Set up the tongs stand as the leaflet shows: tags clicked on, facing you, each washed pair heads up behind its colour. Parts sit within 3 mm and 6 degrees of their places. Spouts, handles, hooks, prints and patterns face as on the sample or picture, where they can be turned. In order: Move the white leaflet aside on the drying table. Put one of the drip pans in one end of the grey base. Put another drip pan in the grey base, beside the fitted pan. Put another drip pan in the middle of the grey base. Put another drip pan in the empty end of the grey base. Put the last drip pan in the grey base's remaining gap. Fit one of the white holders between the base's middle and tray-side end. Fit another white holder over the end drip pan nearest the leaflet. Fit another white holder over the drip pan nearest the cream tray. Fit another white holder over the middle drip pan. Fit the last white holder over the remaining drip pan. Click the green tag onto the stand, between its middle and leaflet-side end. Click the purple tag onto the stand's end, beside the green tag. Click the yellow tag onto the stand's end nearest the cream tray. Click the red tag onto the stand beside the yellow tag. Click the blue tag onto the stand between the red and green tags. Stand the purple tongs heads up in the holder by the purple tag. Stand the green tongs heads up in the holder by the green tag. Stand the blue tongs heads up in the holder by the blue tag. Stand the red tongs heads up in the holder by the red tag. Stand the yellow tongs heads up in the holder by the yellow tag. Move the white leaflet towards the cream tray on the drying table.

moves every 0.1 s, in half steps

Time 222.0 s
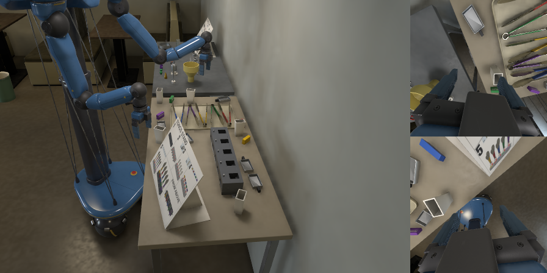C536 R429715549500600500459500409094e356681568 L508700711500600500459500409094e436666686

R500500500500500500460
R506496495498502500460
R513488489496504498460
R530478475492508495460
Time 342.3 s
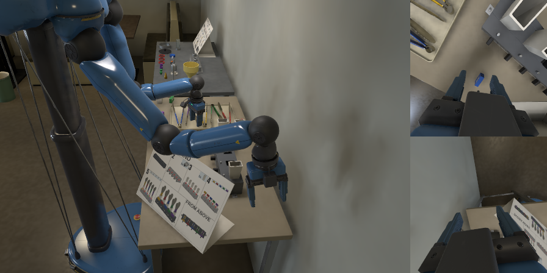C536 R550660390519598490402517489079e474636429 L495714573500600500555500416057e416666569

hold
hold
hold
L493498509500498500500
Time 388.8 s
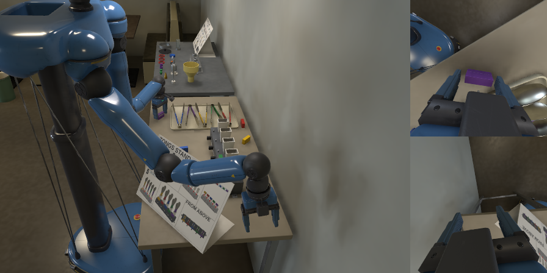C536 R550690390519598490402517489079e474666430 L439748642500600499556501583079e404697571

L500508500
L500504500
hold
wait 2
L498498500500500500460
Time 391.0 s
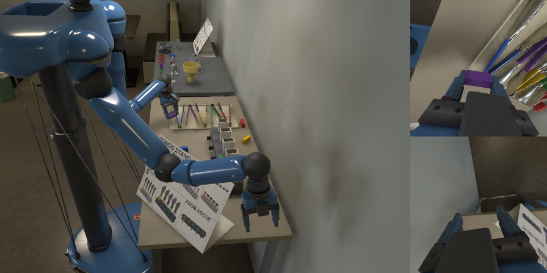C536 R550690390519598490402517489079e474666430 L461731617516599500585486550057e398697563

L542476418503536490500
L540478418505536493500
L538480418505536493500
L536482418505536493500
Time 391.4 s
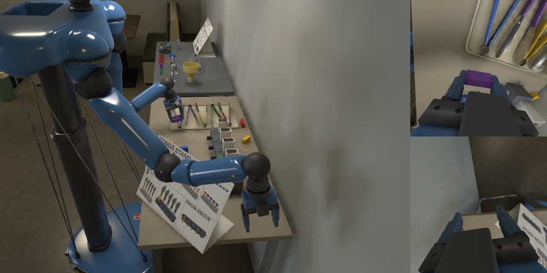C536 R550690390519598490402517489079e474666430 L469727598521598499595480524057e392696561

L534482416505536493500
L533484413505536495500
L533484413507536495500
L533484413507536495500
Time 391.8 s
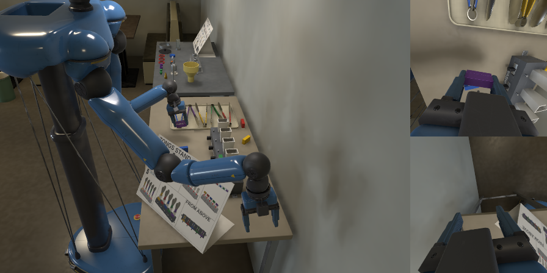C536 R550690390519598490402517489079e474666430 L477723579525597498597475496057e389696565

L531486413506536497500
L531488411508536497500
L533490411508536497500
L533490411506536499500
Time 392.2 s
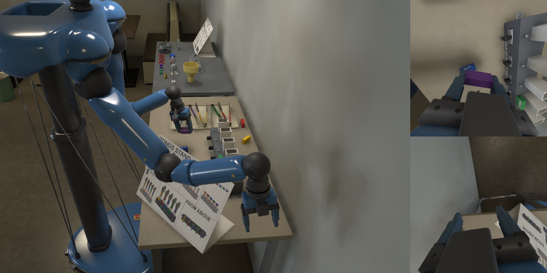C536 R550690390519598490402517489079e474666430 L483720560526597498591475468057e394696569

L533490413506536501500
L533492413508536501500
L533492413508536501500
L535492414508536503500
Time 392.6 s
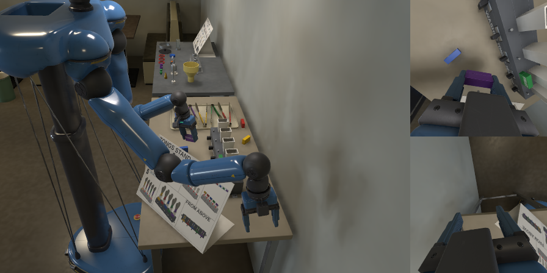C536 R550690390519598490402517489079e474666430 L491719540524597497579478443057e407697567

L537494414508536503500
L536496416508534503500
L538496418507534505500
L542498420507536505500
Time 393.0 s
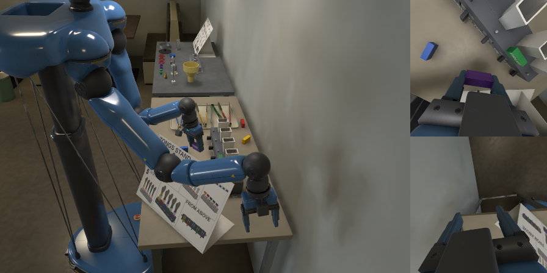C536 R550690390519598490402517489079e474666430 L499718521520598498561486422057e421694558

L544500423505536507500
L545500425505534507500
L551500428505534507500
L555504432505536509500
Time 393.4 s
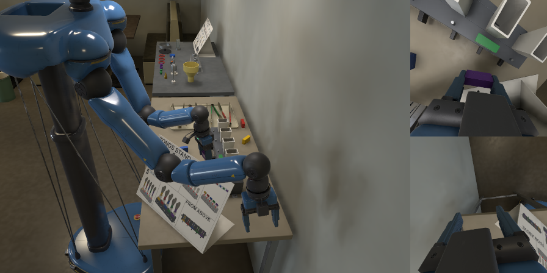C536 R550690390519598490402517489079e474666430 L510719505513599498539493408057e436688547

L558506435505534511500
L563508441505532513500
L567508450505530513500
L559512465503524510500
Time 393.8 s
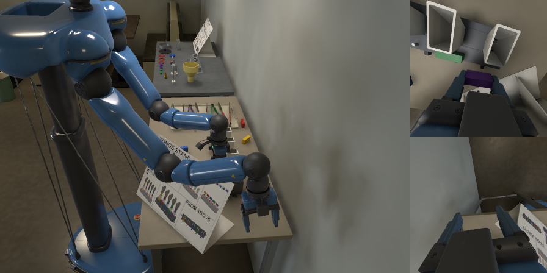C536 R550690390519598490402517489079e474666430 L524721492503600500516499401057e453674536

L545516479501516506500
L527516491500508504500
L510512499
L500508502
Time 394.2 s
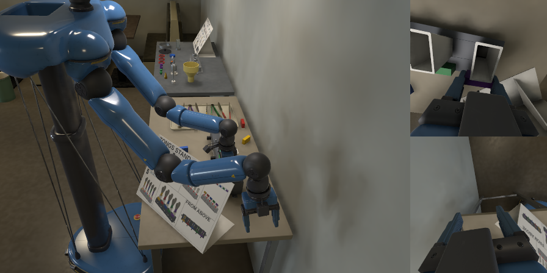C536 R550690390519598490402517489079e474666430 L529724490500600500510500401057e461666532

hold
L500500500
hold
hold
L500502500
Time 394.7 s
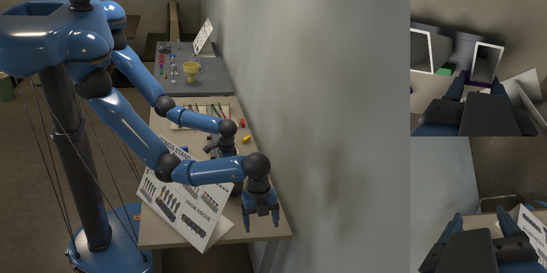C536 R550690390519598490402517489079e474666430 L529725490500600500510500401057e461666532

L500506500500502500500
L500506500
L498506500
L498506500
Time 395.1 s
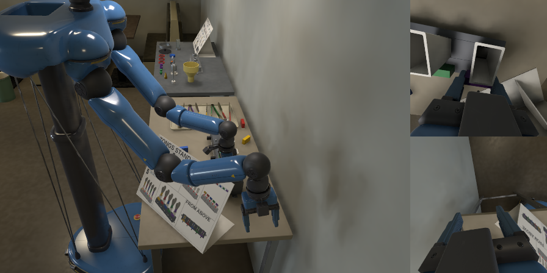C536 R550690390519598490402517489079e474666430 L529726490500600500509500400057e461666532

L500506500
L500506500
L500506500
hold
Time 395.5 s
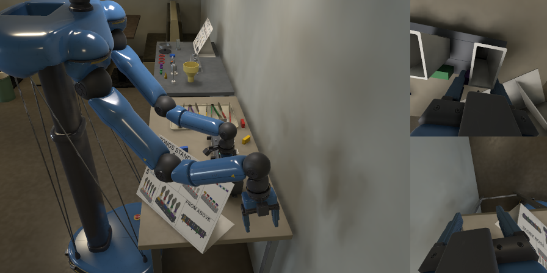C536 R550690390519598490402517489079e474666430 L529728490500600500509500400057e461666532

hold
hold
L500504500
L500510500
L500514500
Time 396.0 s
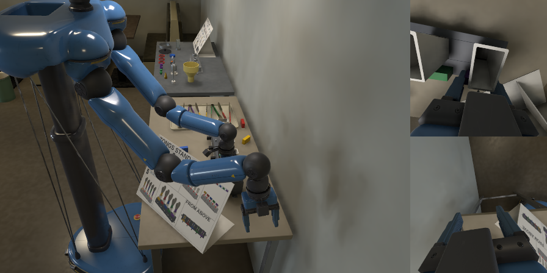C536 R550690390519598490402517489079e474666430 L529729490500600500509500400057e461666532

L500514500
L500518500
L500524500
L500528500
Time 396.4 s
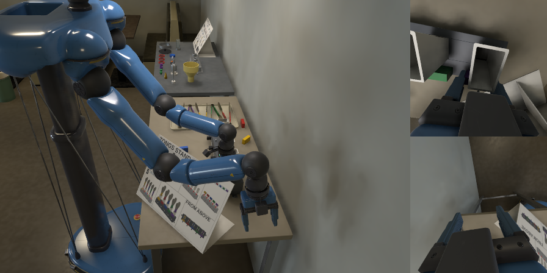C536 R549689391519598489402518489079e474666430 L529729490500600500510500400057e461665532

L500530500
hold
L500528500
L500518500
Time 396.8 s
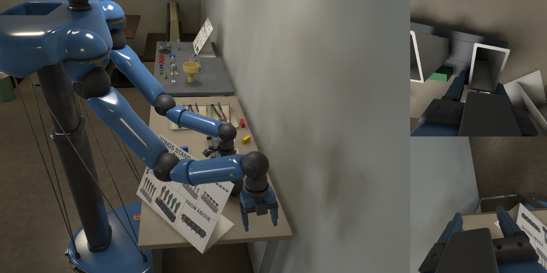C536 R549689391519598489402518489079e474666430 L529729490500600500510500400057e462665532

L500510500
L500500500
L500494500
L500492500
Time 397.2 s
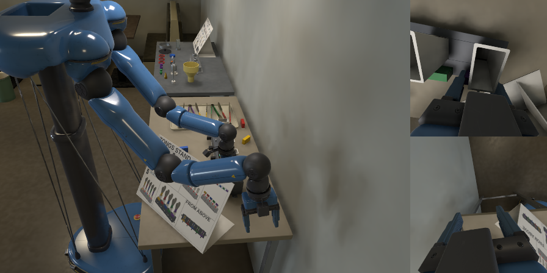C536 R550690390519598490402517489079e474666429 L529729490500600500509500400057e461666532

hold
hold
L500492498500500500522
hold
hold
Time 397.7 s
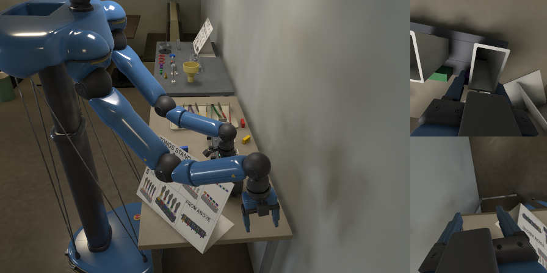C536 R550690390519598490402517489079e474666429 L529729490500600500510500400057e461666532

L500492500
hold
hold
hold
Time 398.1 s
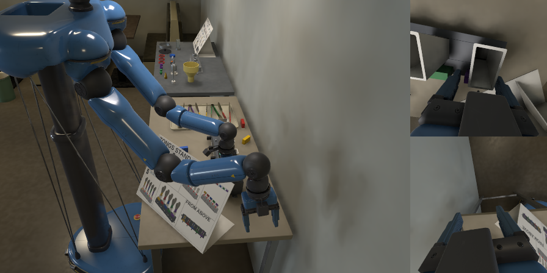C536 R550690390519598490402517489079e474666430 L529728490500600500510500400079e461666532

hold
L500496500
L498486500
L500468500
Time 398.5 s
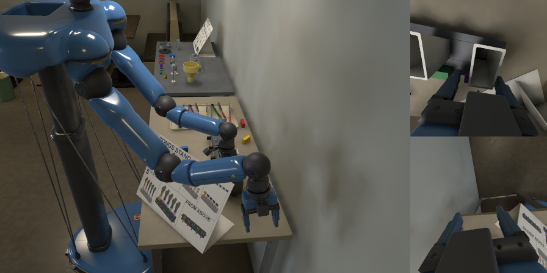C536 R550690390519598490402517489079e474666430 L529727490500600500510500400079e461666532

L502448502
L517432510500506498500
L540428523498512498500
L560440539498514496500
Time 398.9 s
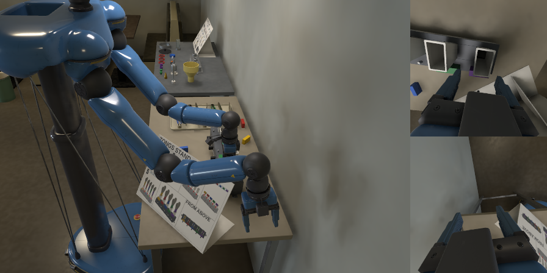C536 R550690390519598490402518489079e474666430 L533713493501600499505499400079e464663533

L572462557499516494500
L572486571497516494500
L565504578497514494500
L559520582499512494500
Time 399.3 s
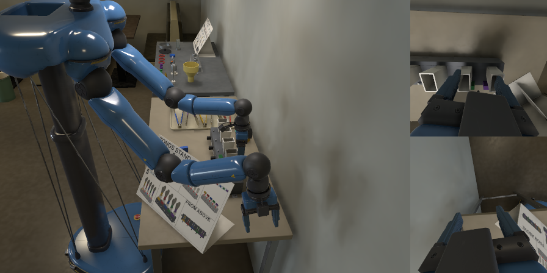C536 R550690390519598490402517489079e474666430 L549709507506600497493497400079e472658539

L553532581499512492500
L547540580499512490500
L541548579499514492500
L537552577497514492500
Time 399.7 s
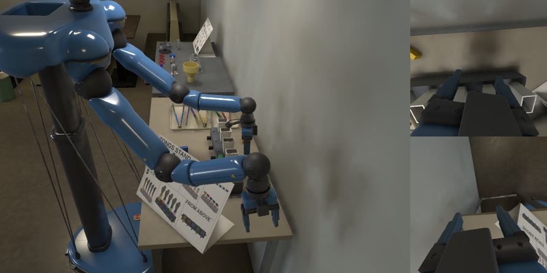C536 R550690390519598490402517489079e474666430 L560718525511599495483497402079e476656549

L533552575497512492500
L527550564499512492500
L522542551499512492500
L516530536499508494500
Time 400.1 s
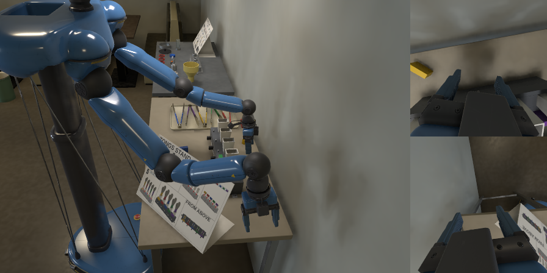C536 R550690390519598490402517489079e474666430 L566729540516598492473496404079e480653556

L509518523498504496500
L505508511
L500504504500502500500
hold
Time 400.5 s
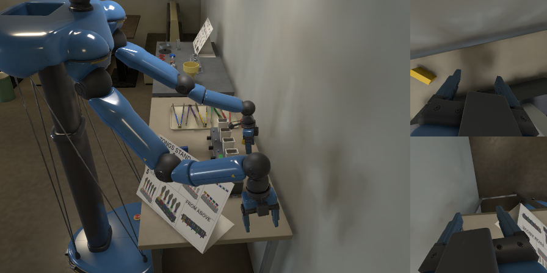C536 R550690390519598490402517489079e474666430 L567732543517598491471496404079e481651558

hold
B500501500
B500508495
B499520487
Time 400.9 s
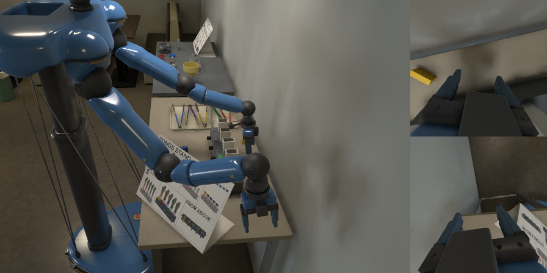C536 R548690390518598490402517490079e474666430 L567732542517598491470496405079e481650559

B499534478
B499545471
B499553466
B499558463
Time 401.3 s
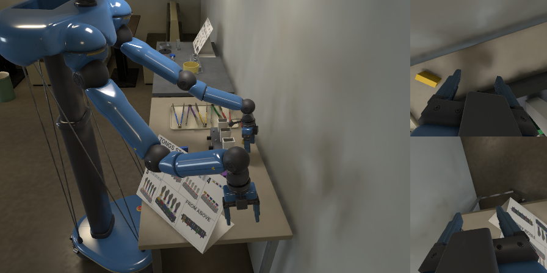C536 R534690397517598488402518499079e464666442 L567732547516598489461496408079e483650569

B499559462
B500557462
B500551465
B500542471
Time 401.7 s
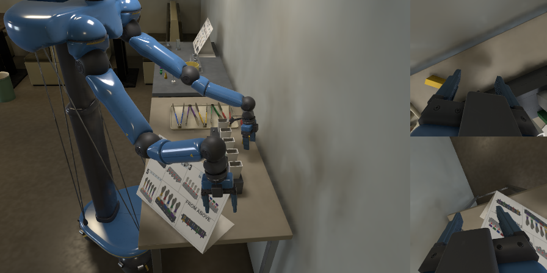C536 R518689406516598486402518510079e453666459 L568732552515598487451496413079e487651583

B499531479
B499518488
hold
hold
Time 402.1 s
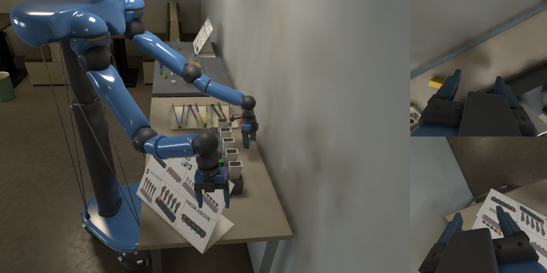C536 R514689409516598485402518513079e450666465 L568732553514598486448496415079e488650588

hold
hold
hold
hold
